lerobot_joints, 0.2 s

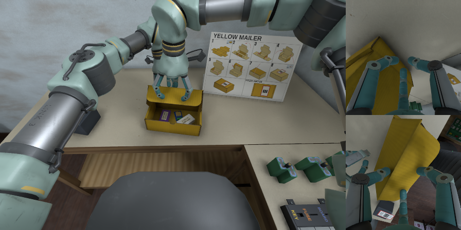R joints 117 11 -106 90 -97 96 54, 497 -3 196, 7 -1 -100, -99 15 -7, 66, tips 0 -41 147, 36 20 146, -36 20 146. L joints 93 2 -89 37 -114 107 -8, 649 24 104, -3 -17 -98, 99 -16 0, 24, tips 0 20 146, 17 -10 147, -18 -10 147. Torso joints 283. Base. Head 0 48. Camera 106 0 516, 66 0 -75, 0 -100 0
{"right_j1.pos": 116.9, "right_j2.pos": 10.9, "right_j3.pos": -105.7, "right_j4.pos": 89.8, "right_j5.pos": -96.5, "right_j6.pos": 96.2, "right_j7.pos": 53.5, "right_grip.pos": 47, "right_thumb_x.pos": 0.0, "right_thumb_y.pos": -40.8, "right_thumb_z.pos": 146.8, "right_index_x.pos": 35.7, "right_index_y.pos": 20.1, "right_index_z.pos": 146.4, "right_middle_x.pos": -36.0, "right_middle_y.pos": 20.4, "right_middle_z.pos": 146.4, "left_j1.pos": 92.9, "left_j2.pos": 1.9, "left_j3.pos": -89.5, "left_j4.pos": 36.8, "left_j5.pos": -113.9, "left_j6.pos": 107.2, "left_j7.pos": -8.3, "left_grip.pos": 17, "left_thumb_x.pos": 0.0, "left_thumb_y.pos": 19.9, "left_thumb_z.pos": 146.3, "left_index_x.pos": 17.3, "left_index_y.pos": -10.1, "left_index_z.pos": 146.8, "left_middle_x.pos": -17.6, "left_middle_y.pos": -9.9, "left_middle_z.pos": 146.5, "t1.pos": 282.6, "forward.pos": 0.0, "left.pos": 0.0, "turn_left.pos": 0.0, "pan.pos": 0.1, "tilt.pos": 48.1}

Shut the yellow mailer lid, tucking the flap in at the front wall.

{"right_j1.pos": 116.7, "right_j2.pos": 11.0, "right_j3.pos": -105.8, "right_j4.pos": 90.1, "right_j5.pos": -96.7, "right_j6.pos": 96.0, "right_j7.pos": 53.8, "right_grip.pos": 47, "right_thumb_x.pos": 0.0, "right_thumb_y.pos": -40.8, "right_thumb_z.pos": 146.8, "right_index_x.pos": 36.0, "right_index_y.pos": 20.5, "right_index_z.pos": 146.6, "right_middle_x.pos": -35.7, "right_middle_y.pos": 20.6, "right_middle_z.pos": 147.0, "left_j1.pos": 91.2, "left_j2.pos": -3.2, "left_j3.pos": -89.1, "left_j4.pos": 34.5, "left_j5.pos": -114.1, "left_j6.pos": 104.9, "left_j7.pos": -4.6, "left_grip.pos": 17, "left_thumb_x.pos": 0.0, "left_thumb_y.pos": 20.6, "left_thumb_z.pos": 145.9, "left_index_x.pos": 17.3, "left_index_y.pos": -10.0, "left_index_z.pos": 146.3, "left_middle_x.pos": -17.6, "left_middle_y.pos": -9.7, "left_middle_z.pos": 146.6, "t1.pos": 282.6, "forward.pos": 0.0, "left.pos": 0.0, "turn_left.pos": 0.0, "pan.pos": -0.1, "tilt.pos": 48.0}
